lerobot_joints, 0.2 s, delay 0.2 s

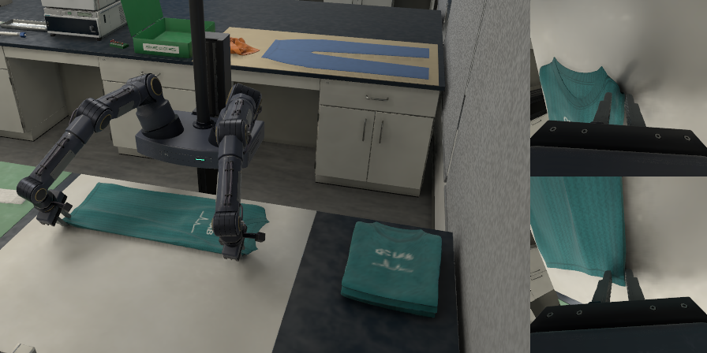R joints -1 82 -43 38 17 91 -106, 549 -300 26, -50 0 -87, 87 0 -50, 22. L joints 8 80 -25 32 -1 93 78, 553 333 26, -51 0 -86, 86 0 -51, 22. Torso joints 573. Base. Camera 1796 743 1128, -82 -22 -53, -26 97 0
{"right_j1.pos": -0.5, "right_j2.pos": 82.1, "right_j3.pos": -43.3, "right_j4.pos": 38.4, "right_j5.pos": 17.3, "right_j6.pos": 91.2, "right_j7.pos": -106.2, "right_grip.pos": 20, "left_j1.pos": 8.1, "left_j2.pos": 80.5, "left_j3.pos": -25.2, "left_j4.pos": 32.3, "left_j5.pos": -1.2, "left_j6.pos": 93.4, "left_j7.pos": 77.5, "left_grip.pos": 20, "t1.pos": 572.8, "forward.pos": 0.0, "left.pos": 0.0, "turn_left.pos": 0.0}

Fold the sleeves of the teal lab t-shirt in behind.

{"right_j1.pos": -0.4, "right_j2.pos": 81.7, "right_j3.pos": -43.2, "right_j4.pos": 37.5, "right_j5.pos": 17.4, "right_j6.pos": 91.0, "right_j7.pos": -106.1, "right_grip.pos": 20, "left_j1.pos": 7.8, "left_j2.pos": 79.7, "left_j3.pos": -25.2, "left_j4.pos": 32.5, "left_j5.pos": -1.1, "left_j6.pos": 92.3, "left_j7.pos": 77.6, "left_grip.pos": 20, "t1.pos": 572.8, "forward.pos": 0.1, "left.pos": -0.1, "turn_left.pos": 0.0}
